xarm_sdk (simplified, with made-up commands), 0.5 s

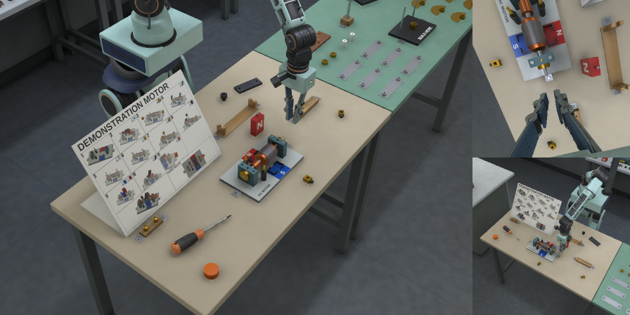R 538 77 114, 0 -1 -100, -100 2 0, 16. Base. Camera 1245 -1118 1301, -44 56 -71, 79 62 0
arm.set_servo_cartesian([537.8, 77.2, 114.3, -180.0, -0.3, -91.2])
arm.set_gripper_position(97)
base.move(0.0, 0.0, 0.0)

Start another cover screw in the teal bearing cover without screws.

arm.set_servo_cartesian([521.1, 139.7, 106.8, -180.1, 0.1, -33.3])
base.move(0.0, -0.1, 0.0)
